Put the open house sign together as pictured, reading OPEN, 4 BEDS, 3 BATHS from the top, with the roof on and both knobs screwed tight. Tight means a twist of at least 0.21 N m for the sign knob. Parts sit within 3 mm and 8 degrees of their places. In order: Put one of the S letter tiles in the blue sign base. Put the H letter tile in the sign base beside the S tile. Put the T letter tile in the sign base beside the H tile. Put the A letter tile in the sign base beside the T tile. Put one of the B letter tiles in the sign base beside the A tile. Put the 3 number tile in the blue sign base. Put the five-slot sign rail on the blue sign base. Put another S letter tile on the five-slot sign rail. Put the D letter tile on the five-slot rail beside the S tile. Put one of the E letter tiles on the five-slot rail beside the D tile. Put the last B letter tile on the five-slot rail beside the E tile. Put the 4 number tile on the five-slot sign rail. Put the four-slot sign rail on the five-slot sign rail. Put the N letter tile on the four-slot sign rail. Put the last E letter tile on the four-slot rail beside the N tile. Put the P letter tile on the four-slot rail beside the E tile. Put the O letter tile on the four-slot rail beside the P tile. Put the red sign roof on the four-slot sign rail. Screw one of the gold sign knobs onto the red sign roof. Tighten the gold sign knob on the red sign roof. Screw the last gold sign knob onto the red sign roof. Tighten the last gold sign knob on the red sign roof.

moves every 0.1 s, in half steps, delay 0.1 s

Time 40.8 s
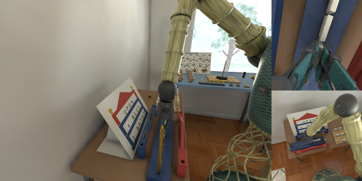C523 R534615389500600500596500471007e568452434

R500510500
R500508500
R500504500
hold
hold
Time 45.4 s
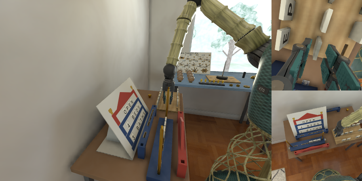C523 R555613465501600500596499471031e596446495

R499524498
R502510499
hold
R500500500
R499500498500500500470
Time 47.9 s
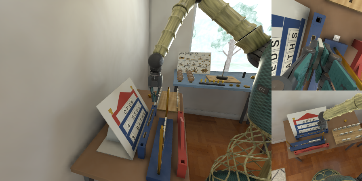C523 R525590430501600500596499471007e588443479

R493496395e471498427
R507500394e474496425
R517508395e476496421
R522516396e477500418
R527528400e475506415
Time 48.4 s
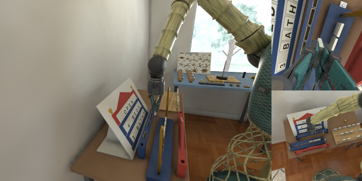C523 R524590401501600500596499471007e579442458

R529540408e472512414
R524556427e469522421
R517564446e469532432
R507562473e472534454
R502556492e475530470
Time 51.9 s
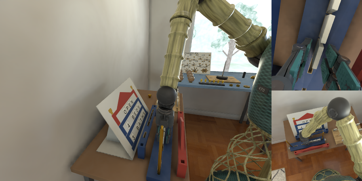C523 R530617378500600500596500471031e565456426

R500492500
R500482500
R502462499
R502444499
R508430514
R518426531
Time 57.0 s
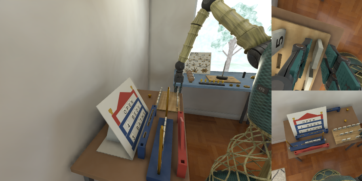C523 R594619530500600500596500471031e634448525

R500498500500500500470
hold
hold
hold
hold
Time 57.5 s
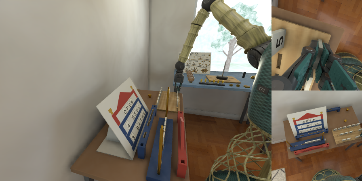C523 R594619530500600500596500471008e635448525

hold
hold
R501490497
R499478498
R499460498
R501446497e553472494
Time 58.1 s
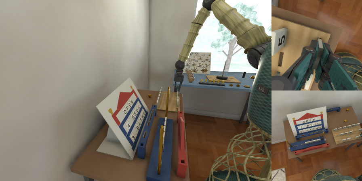C523 R594616530500600500596500471007e636447525

R499438491e555464486
R492432479e548460479
R487428454e532452464
R481430432e515450454
R477440414e495452445
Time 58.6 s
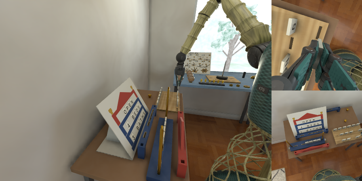C523 R592598523500600500596500471007e648436519

R473454404e481460444
R474468401e467466445
R474476397e458470446
R473484395e453476444
R473488395e451480441
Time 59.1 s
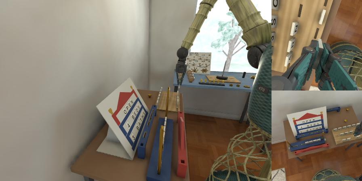C523 R585588497500600501596500471007e641424502

R472490394e449482437
R473492393e448484436
R473494395e448488436
R472496394e450490435
R470496395500500500500e454494434
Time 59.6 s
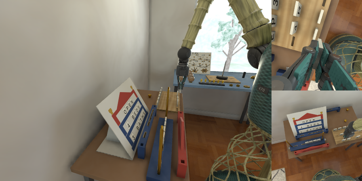C523 R577586468501600501596500471007e625418482

R470496395e457496435
R470494395e460496436
R472494394e462498436
R469494393e468500438
R467494394e473502442
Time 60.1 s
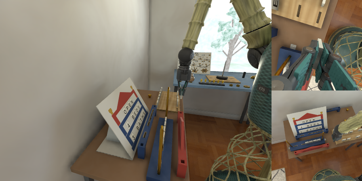C523 R570584440501600502596500471007e613416461

R467492397e473504446
R465490398
R458488397
R452492400
R443502404
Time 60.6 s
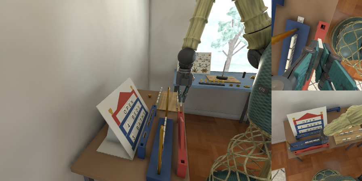C523 R560582412501600501596500471007e606417444

R435512410
R431522415
R432528417
R435534418
R437538417
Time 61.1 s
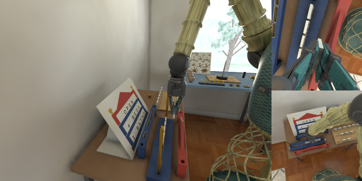C523 R543586389502600501596499471007e592425430

R438544418
R441550424
R452558435
R464566451
R479564473
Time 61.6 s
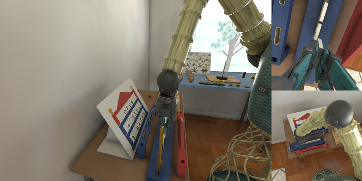C523 R529600369502600501596498471007e578440414

R492556491
R497542499
R501530502
hold
R500504500
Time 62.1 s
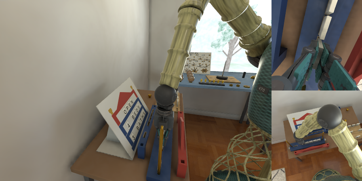C523 R527612367501600500596499471007e571450408

hold
hold
hold
hold
R502502499499500503500
R503506501
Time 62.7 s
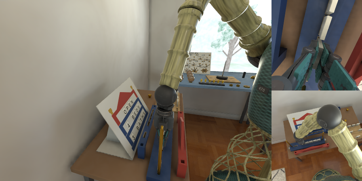C523 R527612367501600500596499471007e571451407

R503508501
R500510500501500502500
R500510500
R500510500
R500510500
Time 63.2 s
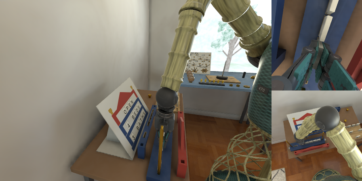C523 R527615367499600500596501471007e571451405

R500512500
R500510500
R500508500
hold
R500502500
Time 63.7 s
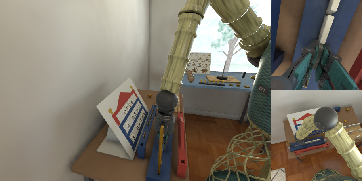C523 R527617367499600500596501471007e570453404

hold
hold
R500502500500500500523
hold
hold
hold
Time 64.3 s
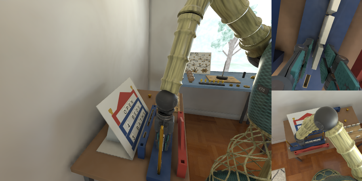C523 R527618367499600500596501471031e569454404

R502494499
R500484500
R500468500
R500448500
R497444511
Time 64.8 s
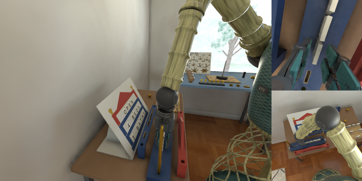C523 R527611367499600500596501471031e572449406

R494454529
R490466554497500499500
R488470582496500500500
R485470597494500501500
R484470602494500501500
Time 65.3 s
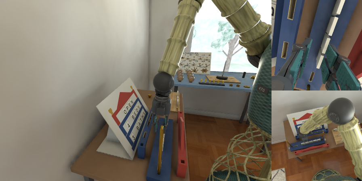C523 R525601381498600498596501471031e575442419

R486472606494500501500
R484474607496500500500
R489474607496500500500
R492478607496500500500
R498484606494500501500
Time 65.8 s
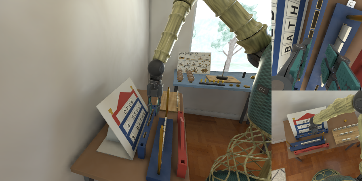C523 R521594410497600492596501471031e580439450

R506492608494500501500
R518498608496500500500
R529504604496500500500
R535504602496500500500e550510600
R536502604496500500500e558512603
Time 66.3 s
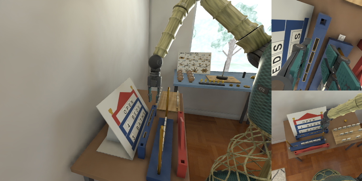C523 R526593439496599486596500471031e590440479

R536500604494500501500e564514599
R533496603e569514596
R532494604497500502500e574518593
R531496603496500500500
R531500603494500501500
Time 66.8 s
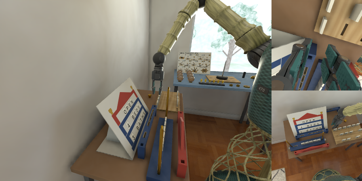C523 R536592471494598480596500471031e613446511

R532504604496500500500
R534516601496500500500
R532530593496500500500
R528546579
R518556557498500501500
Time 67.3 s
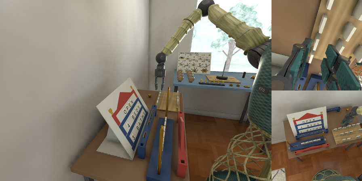C523 R544597495493597476596499471031e629455528

R508550530
R502536511
R500520500
hold
hold
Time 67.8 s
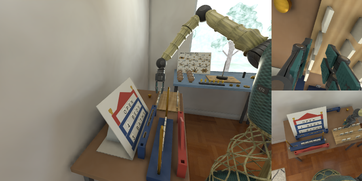C523 R546608501493597475596499471031e629464534

hold
hold
R501508497
R501520497
R501536497
R501546497
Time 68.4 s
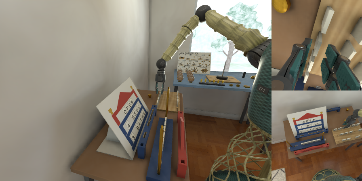C523 R546611501493597475596500471031e626465534

R499540498
R499526498
R501510497
hold
hold
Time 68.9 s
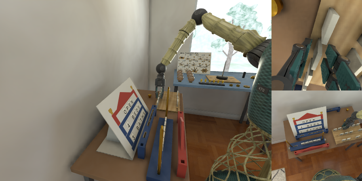C523 R546618500493597475596499471031e623469534

R500498500500500500470
hold
hold
hold
hold
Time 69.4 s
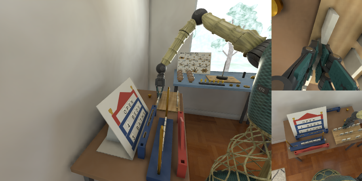C523 R546618500493597475596500471008e623469534

hold
hold
R500490500
R500478500
R501460497
R500448496e531476500
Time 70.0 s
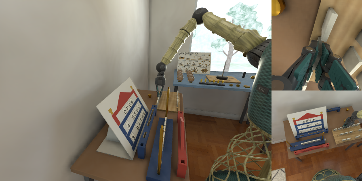C523 R546615501493597475596500471007e624468534

R497438490
R492432479
R484430454
R477434430
R471448412
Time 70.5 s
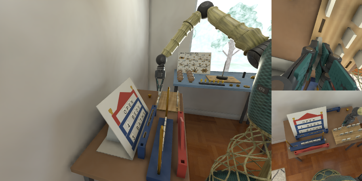C523 R543598493493597475596500471007e630458531

R469462404
R468476398
R468484396
R468490396
R469494397
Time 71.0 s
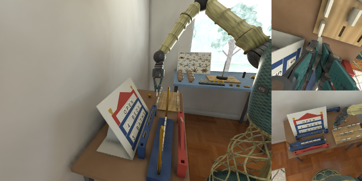C523 R535590467493597476596499471007e617448515

R469498397
R469500397
R470502395e441494432
R470502395e442496430
R473502395e446496425
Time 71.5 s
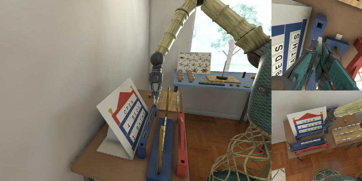C523 R527590439494597475596499471007e599444496

R475502396e450496423
R477498395e454496423
R479496394e459496422
R485494393e466494420
R491494394e471494420
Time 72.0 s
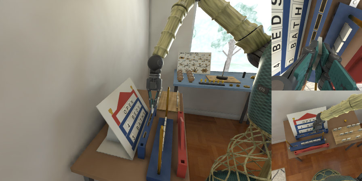C523 R520590410494597475596499471007e586442474

R496494391e474494418
R498498392e476496417
R502504394e478500413
R504508393500500500500e478504413
R504512393e478508413
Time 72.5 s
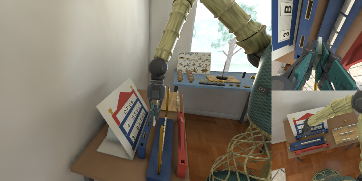C523 R520589381494597475596499471007e579441451

R505518395e479512410
R506528396e478520408
R505538402e478526408
R505548418e477534418
R503556438e477538434
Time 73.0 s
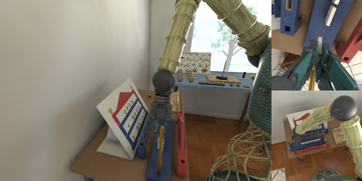C523 R521597353494597475596499472007e572445426

R501558467e476538456
R501554490e477534474
R501540502e483526487
R501526502e489518490
R502514499501500502500e496508493
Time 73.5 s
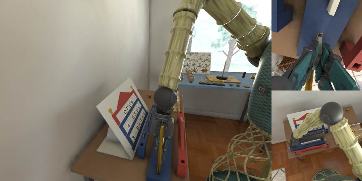C523 R521610347494597475596499471007e566455414

hold
hold
hold
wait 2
R498502501
R499504503500502500500
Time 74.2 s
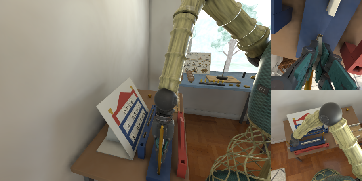C523 R521612347493597475596500471007e566456413

R499508503
R500510500
R500510500
R500508500
R500508500
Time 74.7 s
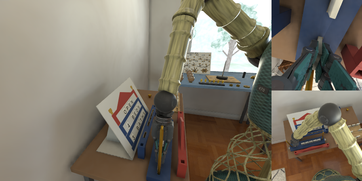C523 R521614347493597475596500471007e565457413

R500514500500500500500
R500518500
R500512500
R501504502
hold
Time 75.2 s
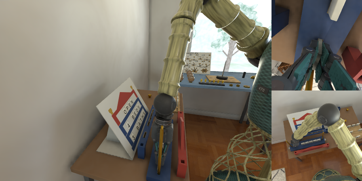C523 R521617347493597475596499471007e564459412

hold
R500500500500500500523
hold
hold
hold
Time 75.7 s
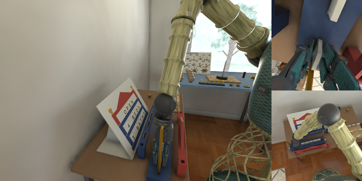C523 R521617347493596475596500471031e564459413

hold
hold
R500496500
R500486500
R500470500
R500452500
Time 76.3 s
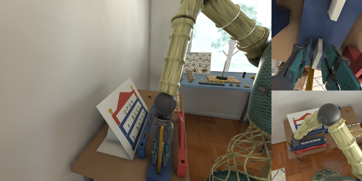C523 R521615347493596475596500471031e564458413

R501440509502500499503
R499434522503500498500
R499434542505500497505
R497436565508500498500
R492444581510498497505
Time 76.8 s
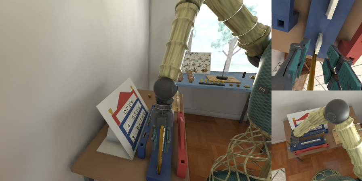C523 R521600352493597477596500470038e571448420

R491456591511498496500
R488470598513500495505
R486484601514500496500
R487498603514500496500
R485508604516500495500
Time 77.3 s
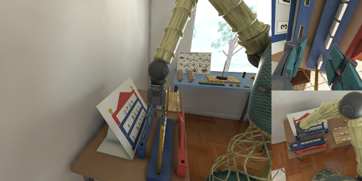C523 R518589376496599487596500471049e578439434

R487522600516500495500
R490536592514500496500
R493548571510498497500
R495556547506498499500
R497550527504500500500
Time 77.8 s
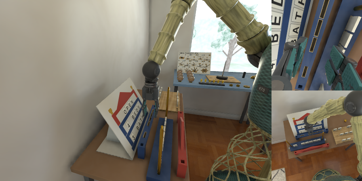C523 R516596401500600498596499472049e576442441

R501534509
R503518501
R502508499
hold
hold
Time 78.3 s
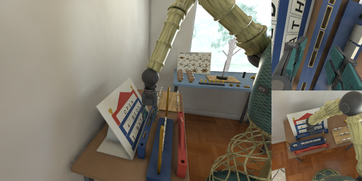C523 R515605405500600500596500472049e572447439

hold
R499504498
R498512497
R498518497
R499520498
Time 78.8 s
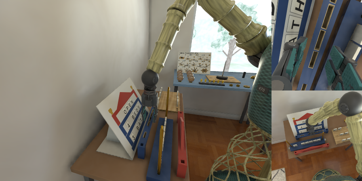C523 R515606404501600500596499472049e571447438

R500524500
R500530500
R499526498
R500518500
R500508500
